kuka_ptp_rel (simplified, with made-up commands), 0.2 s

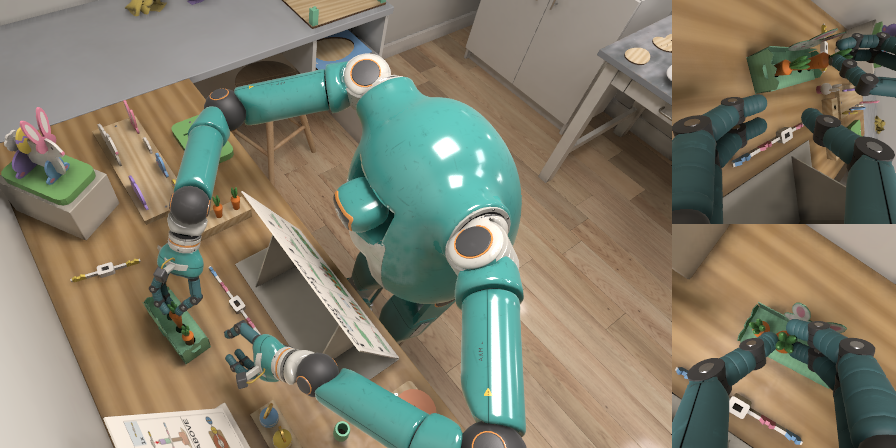R joints 80 36 -59 92 64 -70 110, 560 19 943, 36 35 -86, 75 -66 5, 7, tips 0 -13 145, 12 10 147, -12 11 147. L joints 71 81 -80 124 -123 15 0, 470 139 933, 48 -66 -58, -4 -67 74, 30, tips 0 24 146, 12 -23 146, -12 -23 146. Torso joints 474. Base. Camera 496 543 1899, -28 -51 -81, -92 38 7

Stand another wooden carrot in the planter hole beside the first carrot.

R: PTP_REL {A1 -0.73, A2 -1.13, A3 -0.99, A4 -1.29, A5 -1.29, A6 0.34, A7 -0.36}
R: GRIP(0.0)
L: PTP_REL {A1 -0.01, A2 -0.03, A3 0.05, A4 0.01, A5 -0.04, A6 0.07, A7 0.05}
L: GRIP(30.4)
